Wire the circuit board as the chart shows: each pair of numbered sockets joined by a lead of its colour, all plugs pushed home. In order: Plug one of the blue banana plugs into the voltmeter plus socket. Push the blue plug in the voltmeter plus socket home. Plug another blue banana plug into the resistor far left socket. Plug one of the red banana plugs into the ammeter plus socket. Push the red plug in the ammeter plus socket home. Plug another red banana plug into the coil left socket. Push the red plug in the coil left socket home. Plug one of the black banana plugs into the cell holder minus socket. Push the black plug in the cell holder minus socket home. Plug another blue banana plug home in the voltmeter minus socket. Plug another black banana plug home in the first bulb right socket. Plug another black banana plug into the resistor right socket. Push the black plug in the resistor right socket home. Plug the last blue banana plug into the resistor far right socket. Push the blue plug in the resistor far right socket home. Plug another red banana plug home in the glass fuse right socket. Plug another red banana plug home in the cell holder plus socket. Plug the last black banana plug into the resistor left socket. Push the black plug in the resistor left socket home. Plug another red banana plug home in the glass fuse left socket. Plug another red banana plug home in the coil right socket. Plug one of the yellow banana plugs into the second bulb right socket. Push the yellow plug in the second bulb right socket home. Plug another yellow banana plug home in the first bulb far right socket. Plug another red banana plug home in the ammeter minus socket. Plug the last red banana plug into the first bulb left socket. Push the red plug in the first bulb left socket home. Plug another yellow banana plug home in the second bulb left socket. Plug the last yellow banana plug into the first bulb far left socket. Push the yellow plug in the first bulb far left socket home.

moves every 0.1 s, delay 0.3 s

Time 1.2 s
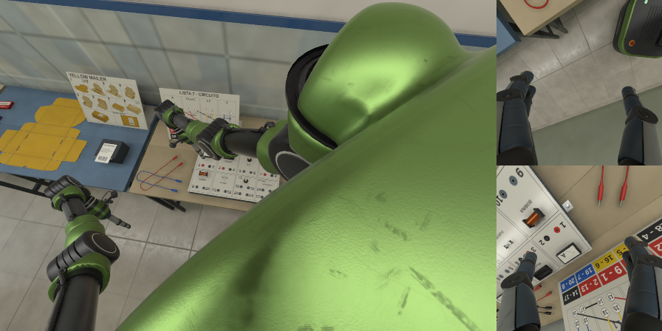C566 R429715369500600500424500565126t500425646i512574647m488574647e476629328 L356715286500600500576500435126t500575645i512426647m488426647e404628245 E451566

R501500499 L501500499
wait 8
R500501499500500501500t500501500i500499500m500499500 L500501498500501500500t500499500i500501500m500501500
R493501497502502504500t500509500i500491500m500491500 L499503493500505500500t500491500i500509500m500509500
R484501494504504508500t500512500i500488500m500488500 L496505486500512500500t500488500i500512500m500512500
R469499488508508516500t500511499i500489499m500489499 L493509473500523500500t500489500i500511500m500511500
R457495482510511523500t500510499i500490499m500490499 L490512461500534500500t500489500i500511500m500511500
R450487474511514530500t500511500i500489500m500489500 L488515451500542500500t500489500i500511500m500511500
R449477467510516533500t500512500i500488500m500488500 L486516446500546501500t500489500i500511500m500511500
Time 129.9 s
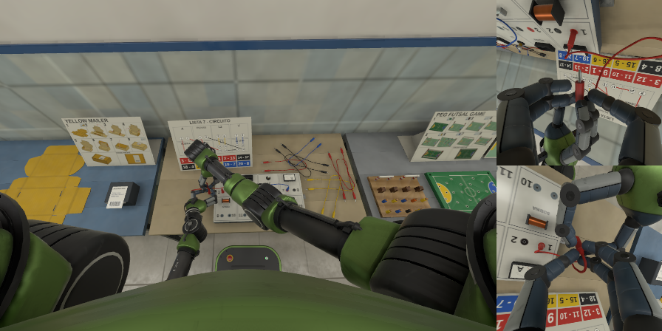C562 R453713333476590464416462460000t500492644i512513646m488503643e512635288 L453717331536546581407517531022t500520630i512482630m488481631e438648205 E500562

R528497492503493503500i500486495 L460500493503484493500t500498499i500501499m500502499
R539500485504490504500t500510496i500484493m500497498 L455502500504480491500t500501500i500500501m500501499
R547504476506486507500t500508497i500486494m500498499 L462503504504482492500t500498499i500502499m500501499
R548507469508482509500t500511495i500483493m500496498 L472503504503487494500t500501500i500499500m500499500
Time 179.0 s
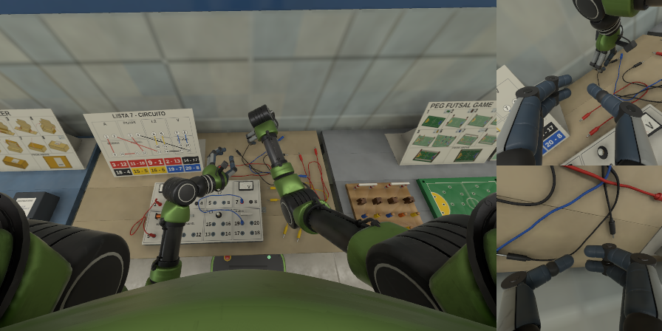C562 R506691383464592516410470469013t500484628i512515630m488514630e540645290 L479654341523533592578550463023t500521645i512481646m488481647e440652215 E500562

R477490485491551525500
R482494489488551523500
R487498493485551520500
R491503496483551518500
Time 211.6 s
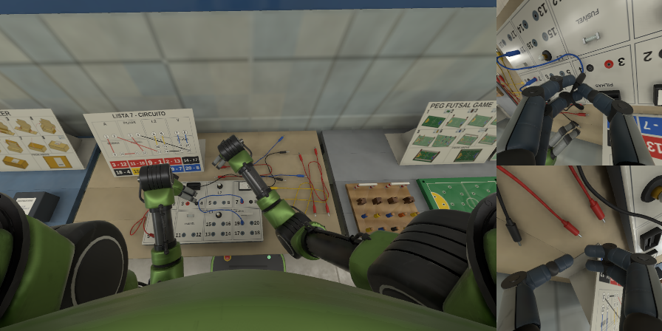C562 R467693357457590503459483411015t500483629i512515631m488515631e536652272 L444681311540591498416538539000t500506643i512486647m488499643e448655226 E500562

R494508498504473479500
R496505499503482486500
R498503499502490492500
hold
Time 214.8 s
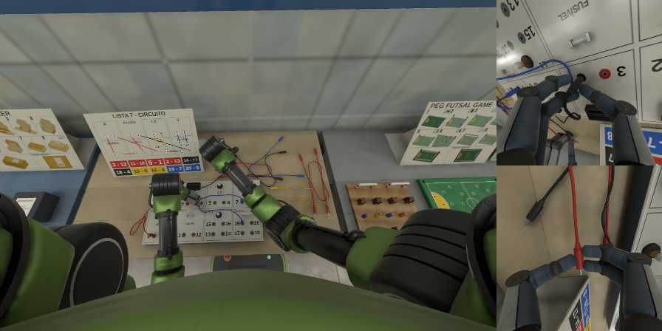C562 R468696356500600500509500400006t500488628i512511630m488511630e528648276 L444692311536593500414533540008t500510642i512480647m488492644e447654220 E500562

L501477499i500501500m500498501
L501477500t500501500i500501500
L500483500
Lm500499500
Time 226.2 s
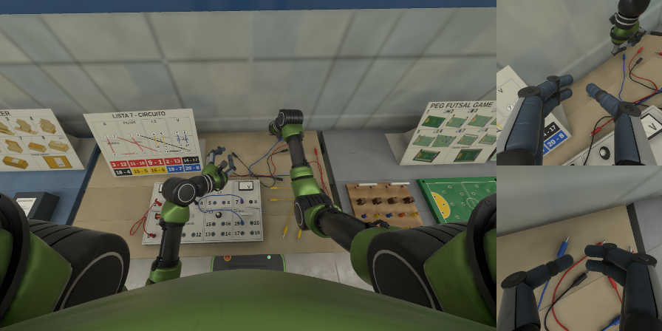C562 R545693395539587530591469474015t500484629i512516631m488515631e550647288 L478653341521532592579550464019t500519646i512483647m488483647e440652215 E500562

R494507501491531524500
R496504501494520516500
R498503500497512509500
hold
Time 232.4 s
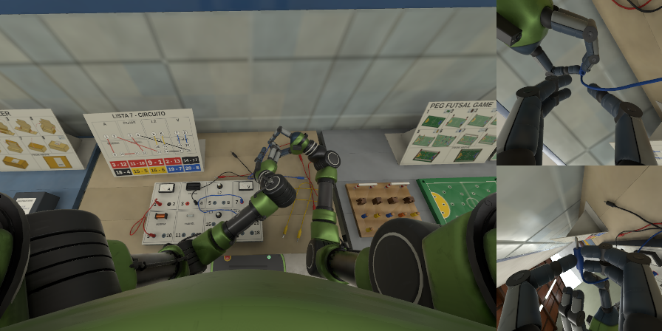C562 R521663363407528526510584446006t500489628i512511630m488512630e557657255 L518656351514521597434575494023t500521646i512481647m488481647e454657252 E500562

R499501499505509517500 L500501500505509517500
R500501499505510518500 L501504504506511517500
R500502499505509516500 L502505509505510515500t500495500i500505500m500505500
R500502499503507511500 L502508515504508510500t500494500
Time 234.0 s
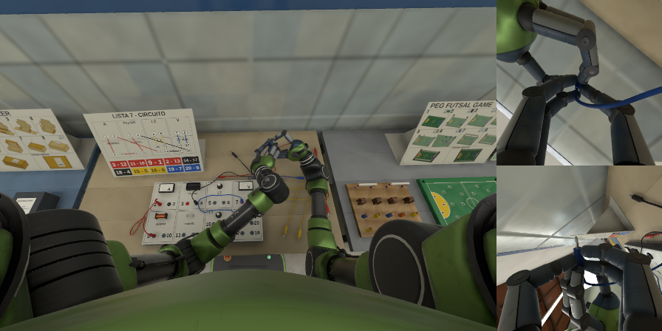C562 R521662363408500540480586453006t500489628i512511630m488512630e555657250 L520659359527518595418555513000t500509644i512488646m488496643e453657252 E500562

Rt500497499i500504499m500504500 Li500525488
Rt500496499i500505500m500505500 L500501500t500480489m500508496
Rt500494500i500506500m500507500 Lt500482491i500525488m500507497
Rt500494501m500504501 Lt500488495i500521491m500502500
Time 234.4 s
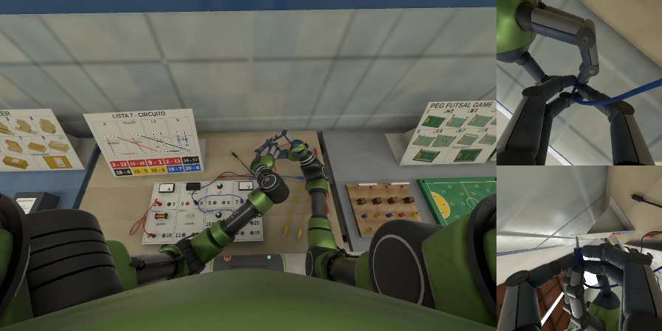C562 R521662363408500540480586453009t500487629i512512630m488513630e555657250 L520659359527518595418555513000t500506642i512487646m488501641e453657252 E500562

Rt500496501 Lt500494498i500516493m500498501
Rt500499501m500500501 Lt500495498i500515494m500498501
hold
R503501499m500499500 L499499497t500493497
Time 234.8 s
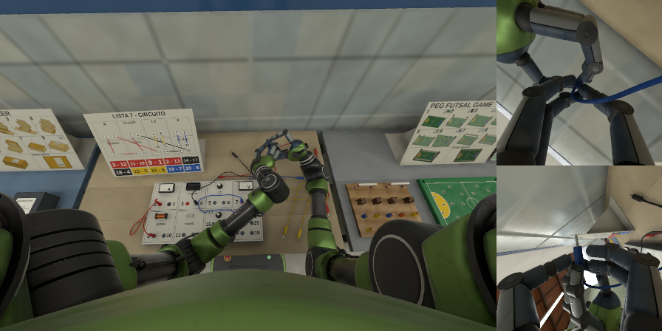C562 R521662363408500540480586453021t500480629i512518630m488520630e555657250 L520659359527518595418555513000t500507643i512487647m488500642e453657252 E500562

R508502498 L498498494500500501500
R514503497 L496497488499502502500
R519503496t500503500i500497500m500496500 L494496483497505504500
R518503497t500502499i500499500m500498499 L491498477494513508500
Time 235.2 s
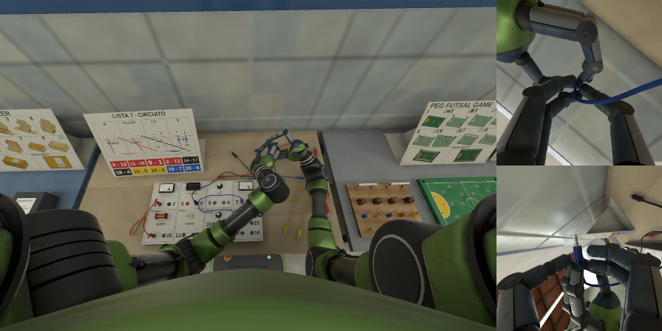C562 R521662363408500540480586454022t500480629i512518630m488519631e555657250 L520659359527518595418555513000t500508643i512487647m488499642e453657252 E500562

R514502497t500503500i500498500m500497500 L488501473490521512500
Rt500502499m500498499 L485505469486529517500
Rt500501500m500499500 L484506467484534520500
R501501499t500502499i500498499m500498499 L484507466483538522500
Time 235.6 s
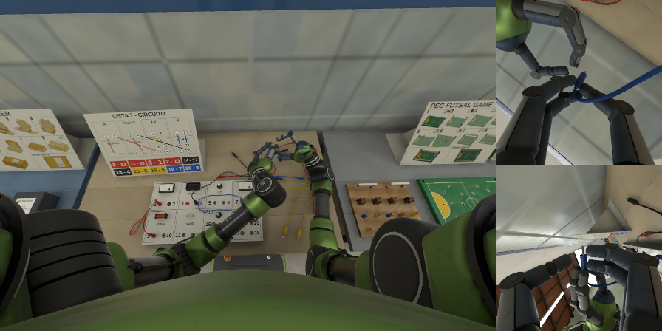C562 R527663362408500540480586454018t500482629i512517630m488517630e556657250 L518658353533524591416551517000t500508643i512487647m488499642e449657250 E500562

Rt500500501i500499501m500500501 L485508466482539522500
L485509467482539523500
Ri500500501 L486510467482539523500t500491497i500517493m500501500
L486510467482540523500
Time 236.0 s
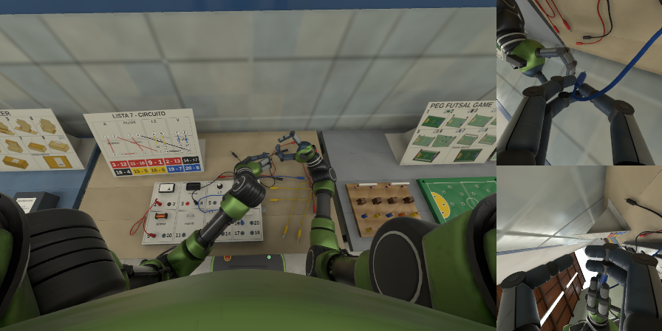C562 R529663362408500540480586454014t500484629i512516630m488515630e556657250 L514661342555549568417538541000t500508643i512487647m488499642e440657242 E500562

L487510467481540523500t500488495i500519492m500503499
L487510467481540523500t500486492i500521489m500505497
L487511467481540523500t500483491i500524488m500507496
L488512468482539523500t500481489i500526486m500509495
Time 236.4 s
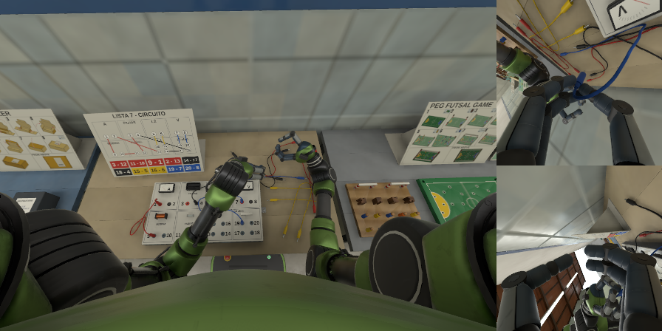C562 R529663362408500540480586454015t500483630i512515631m488516631e556657250 L510664331561574529432530567000t500508644i512488647m488499643e441657241 E500562

L489514470483536521500t500479488i500528485m500510495
L491520475486530518500
L493526481489522513500t500481490i500527486m500508496
L496530488493513508500t500487494i500523489m500503499
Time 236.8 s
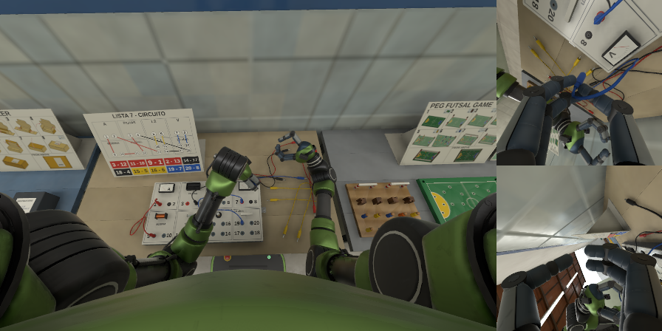C562 R529663362408500540480586454015t500483630i512515631m488516631e556657250 L505668319543589488458532585000t500507643i512487647m488501641e446657249 E500562

L498528494t500493498i500519492m500499501
L499521498t500494498i500517492m500498501
L499513499t500489495i500514495
L500506500501500500500
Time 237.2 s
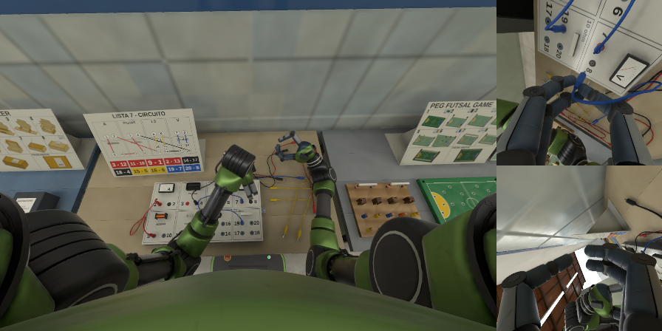C562 R529663362408500540480586454015t500483630i512515631m488516631e556657250 L503676313525591468475538589000t500507644i512488647m488501642e449657252 E500562

hold
hold
L500501499
hold
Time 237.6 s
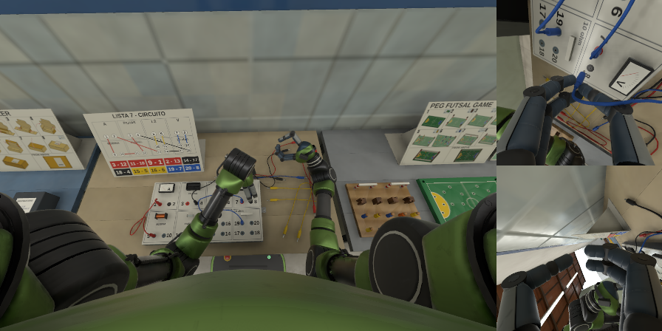C562 R529663362408500540480586454015t500483630i512515631m488516631e556657250 L503680313524592468475538589000t500507644i512487648m488499643e448657251 E500562

hold
L500503499502500500500
L500506499504500500500
L501511498506500501500
L501514498507500501500
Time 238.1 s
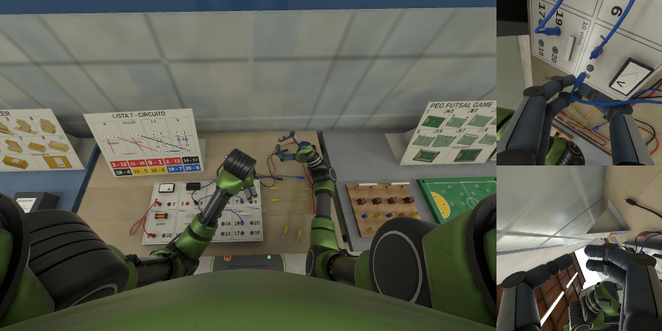C562 R529663362408500540480586454015t500483630i512515631m488516631e556657250 L503681313524592468475538589000t500507644i512487648m488499643e448657250 E500562

L501515498506500501500
L501515499
L500514499
L500514500
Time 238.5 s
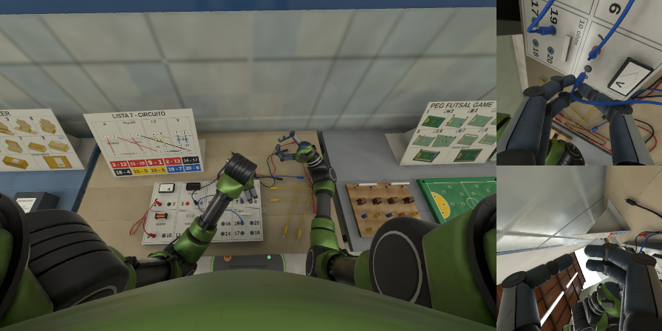C562 R529663362408500540480586454015t500483630i512515631m488516631e556657250 L503683313524593472475534591000t500507644i512487648m488499643e446657248 E500562

L499513500
L499514500t500487494i500518493m500504499
L499513500t500485492i500520491m500506497
L499510500t500483491i500523490m500508496
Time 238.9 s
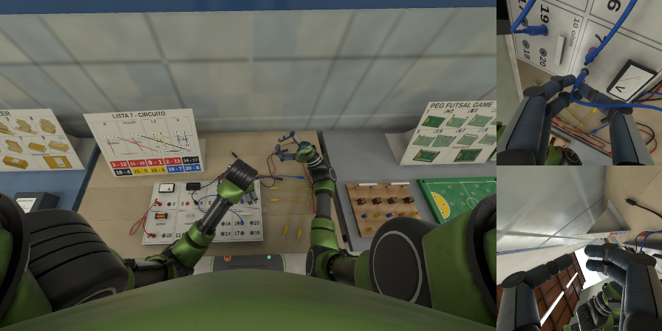C562 R529663362408500540480586454015t500483630i512515631m488516631e556657250 L503687313523594476475530592000t500506643i512486648m488499643e444657246 E500562

Lt500482489i500526488m500511494
Lt500480488i500529487m500512494
Lt500480487i500530486m500513493
hold
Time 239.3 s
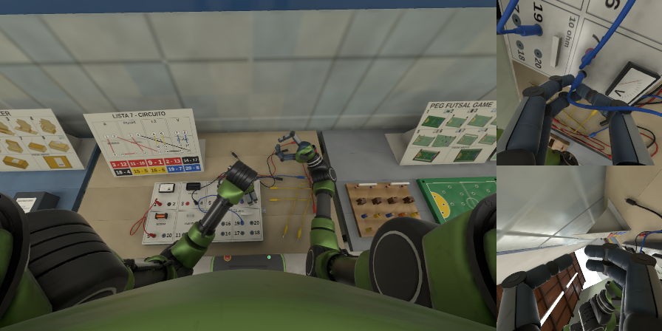C562 R529663362408500540480586454015t500483630i512515631m488516631e556657251 L503690313523594476475530592000t500503642i512485648m488499643e444657245 E500562

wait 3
L500507500
L500508500
L499509500
L499510500
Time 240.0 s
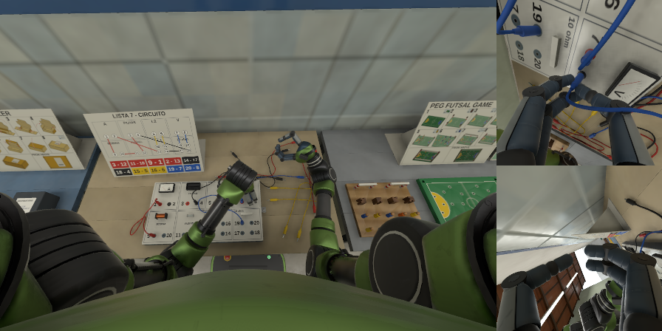C562 R529663362408500540480586454015t500483630i512515631m488516631e556657251 L503690314523594476475530592000t500502641i512485648m488500642e444657246 E500562

hold
L500507499
L500508499
Lt500481489i500529486m500512494
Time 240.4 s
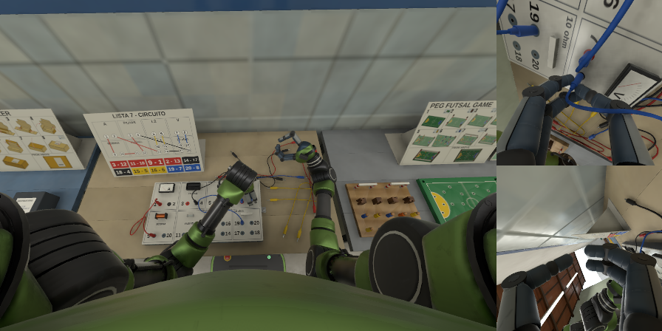C562 R529663362408500540480586454015t500483630i512515631m488516631e556657251 L503691314523594476475530592000t500502641i512484648m488500642e444657245 E500562

L500507499t500489494i500523490m500505497
L500505499t500504501i500509495m500493502
L500503498t500515505i500500498m500484504
L500501498t500517505i500499499m500485504
L500498499t500515504
L500497499t500506501i500498499
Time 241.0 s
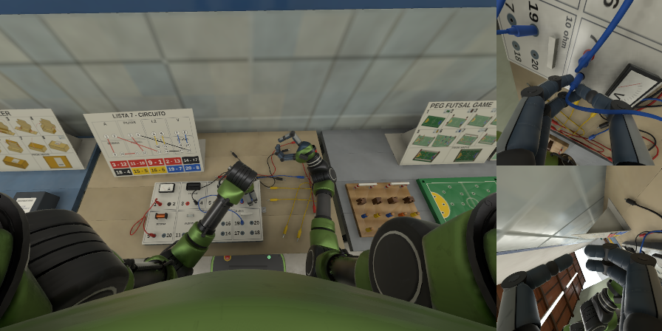C562 R529663362408500540480586454015t500483630i512515631m488516631e556657251 L503692314523594476475530592000t500505641i512484647m488497643e444657245 E500562

L500498499t500501500
L500497499i500499500
L500491499i500500501
L500484499t500499500
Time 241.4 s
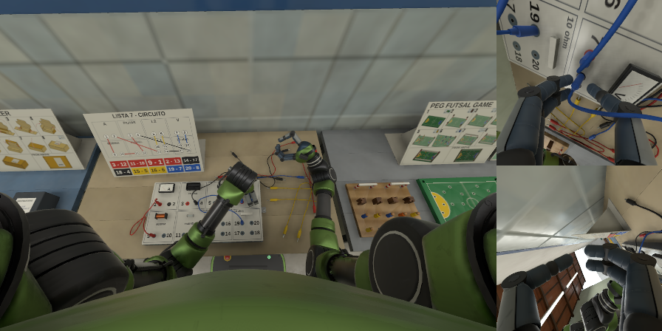C562 R529663362408500540480586454015t500483630i512515631m488516631e556657250 L503691313523594476475530592020t500520646i512482646m488483646e444657245 E500562

L500478499i500501500
L500477499
L500483499
hold
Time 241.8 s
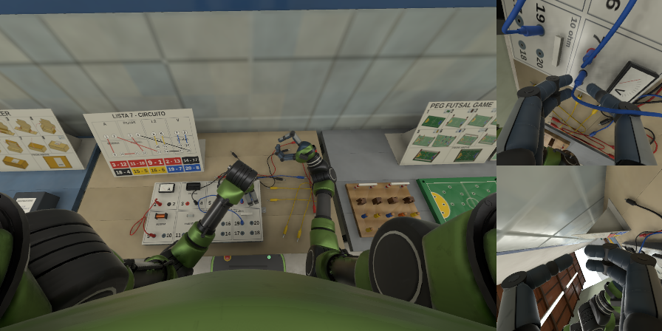C562 R529663362408500540480586454015t500483630i512515631m488516631e556657250 L503688313523594476475529592020t500519646i512482647m488483646e444657245 E500562

hold
hold
L500501499
hold
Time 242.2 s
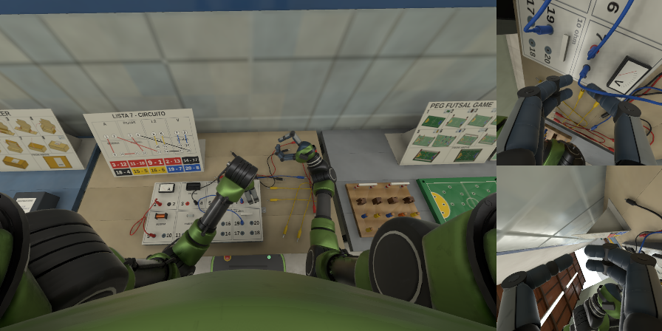C562 R529663362408500540480586454015t500483630i512515631m488516631e556657250 L503683313523594476475529592019t500519646i512482647m488483646e445657247 E500562

R501503501499501497500 L501498499
R502506502496501493500 L503494501500498499500
R505512505492502486500 L509485505500494494500t500502500i500498500m500497500
R507518508487503477500 L518476511501487488500
R510524512482504470500 L527467518500479481500m500498500
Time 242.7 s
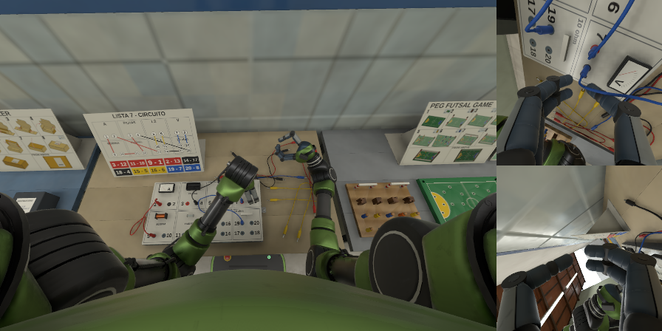C562 R529663362409502540481586453015t500483630i512515631m488516631e556657250 L503682313523594476475530592019t500519646i512482647m488483646e445657247 E500562

R512527514480505466500 L535461525500472475500
R513529515479505464500 L539456530498468470500
R513529515479505464500 L539451534497467467500
R513529516479506463500 L535446536496466466500
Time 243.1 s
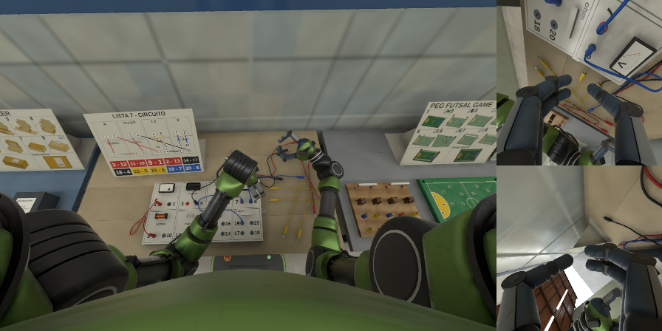C562 R531670365414531540501581441015t500483630i512515631m488516631e556657250 L510674317539590481465533588023t500521646i512481647m488481647e447657250 E500562

R513529516479506463500 L531443537495466465500
R513530516479506463500 L525440538493467465500
R513531517479506462500 L519438538491468465500
R512530517479506462500 L513436538490469464500
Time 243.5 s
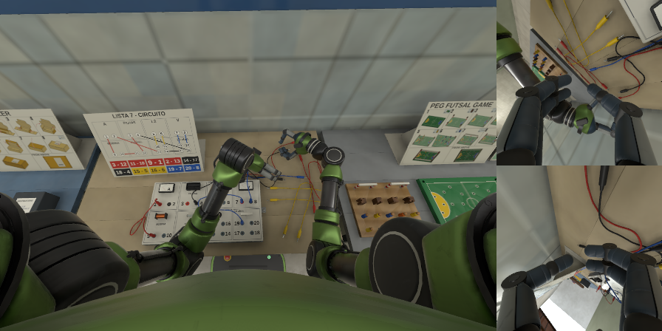C562 R535681370436570532526559423015t500483630i512515631m488516631e557657254 L523657329572569500450551570023t500521646i512480647m488481647e451657255 E500562

R512530517479505463500 L507435537489469464500
R510525514482505468500 L502435536487470463500
R507519510487504476500 L496435534485471463500
R505512506492502484500 L491436533484473462500
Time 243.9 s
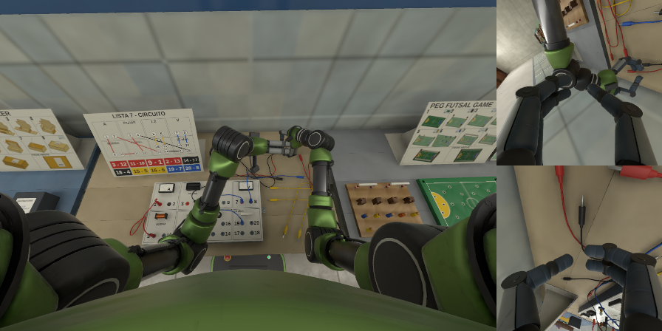C562 R540691375472595515539525411015t500483630i512515631m488516631e556656264 L530636342589538525455576546023t500521646i512480647m488481647e453656261 E500562

L486439531483474462500
L483442528482476462500
R500501499 L479445526480478462500
L479451523481481465500
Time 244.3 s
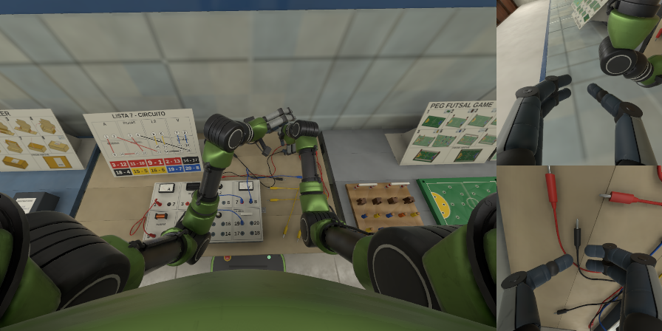C562 R543697378498600501539501408015t500483630i512515631m488516631e554653275 L529614354586507551480596520023t500521646i512480647m488481647e456654267 E500562

L480460518483484470500
L484472512487489478500
L490483506492493486500
L495492503
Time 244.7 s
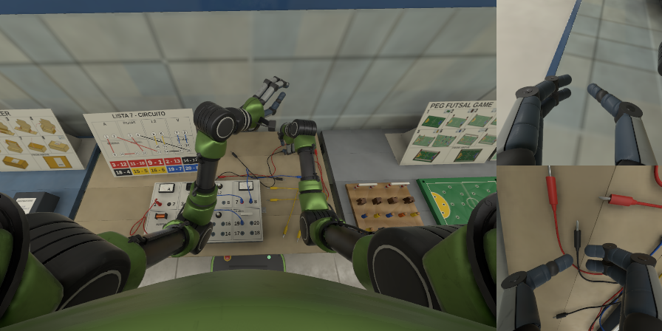C562 R543698379500600500539500408015t500483630i512515631m488516631e554652277 L522596363570488571519598499023t500521646i512480647m488481647e457652273 E500562

hold
hold
L500501499500500499500
hold
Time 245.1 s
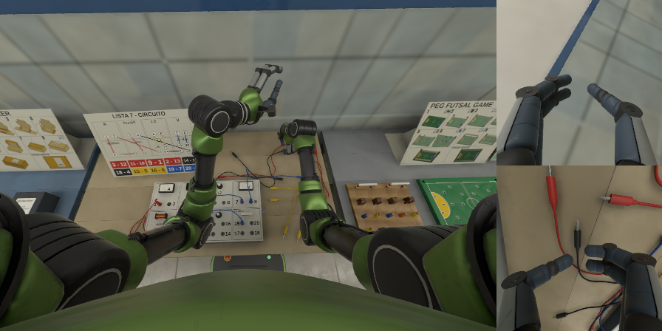C562 R543698378500600500539500408015t500483630i512515631m488516631e554652277 L519590366561484577534594492023t500521646i512480647m488481647e458651276 E500562

hold
R502505500500501500500
R504510501
R506517502
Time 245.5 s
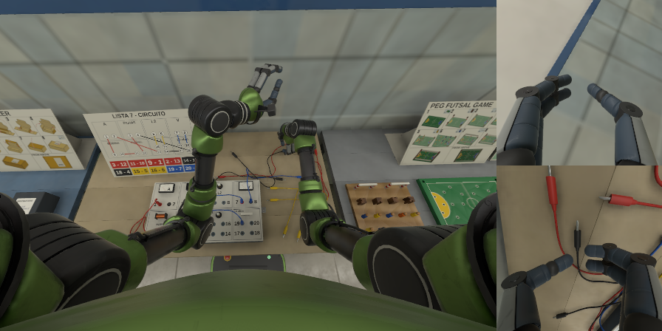C562 R543698378500600500539500408015t500483630i512515631m488516631e554652276 L519590366561484578535593492023t500521646i512480647m488481647e458651276 E500562

R507522503500501500500
R506525502
R504524502500501500500t500505500i500495500m500495500
R502520500
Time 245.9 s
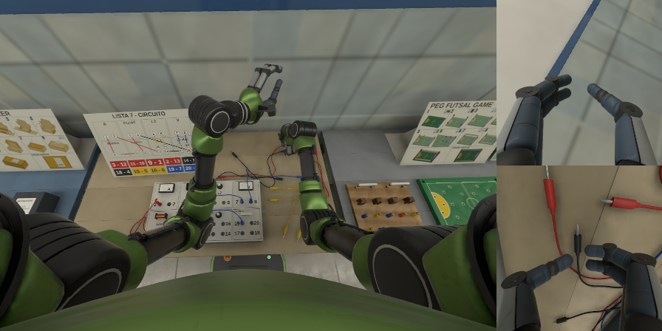C562 R544701379500600500538500408015t500483630i512515631m488516631e554652277 L519590366561484577535593492023t500521646i512480647m488481647e458651276 E500562

R501515500t500505500i500494500m500494500
R500510499t500499500i500499499m500497499
Rt500501499i500497498
R501508498t500504498i500496497m500496497
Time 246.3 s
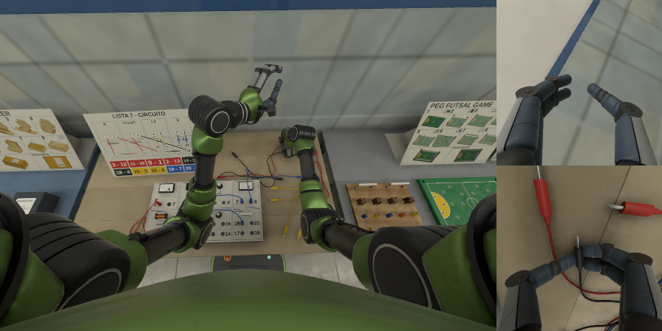C562 R545708380500600500537500407008t500487629i512512631m488512631e554652278 L519590366561484577535593492023t500521646i512480647m488481647e458651276 E500562

R501503498t500506498i500495498m500495498
R501494498
R501484497
R500472498i500495498
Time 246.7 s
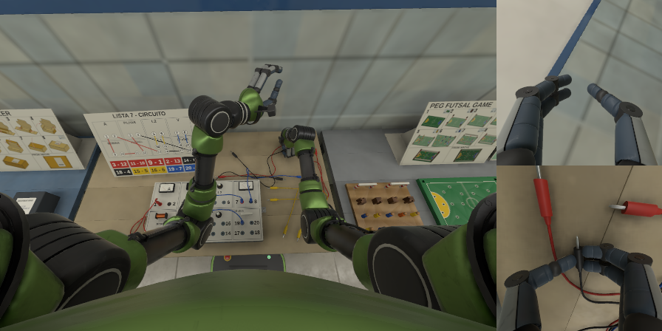C562 R546708381500600500537500407007t500488628i512512630m488511630e554652278 L519590366561484577535593492023t500521646i512480647m488481647e458651276 E500562

R500465499
R499470499 L499500498
R499479499
R500489499
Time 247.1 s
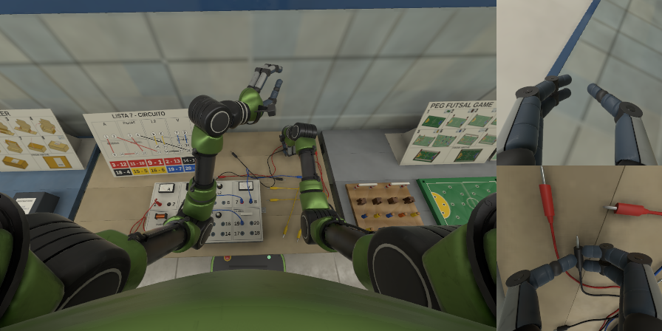C562 R546703380500600500537500407006t500488629i512512630m488511631e554652277 L519590366561484577535593492023t500521646i512480647m488481647e458651276 E500562

R500495499
hold
hold
hold
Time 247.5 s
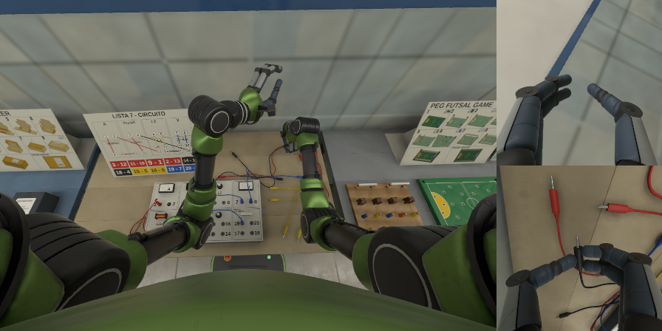C562 R546696380500600500537500407006t500488629i512512630m488511631e554652278 L519590366561484577535593492023t500521646i512480647m488481647e458651276 E500562

R496500501501495500500
R491500502502488500500
R483499504503477500500
R476499506505468500500
R470499507506460500500
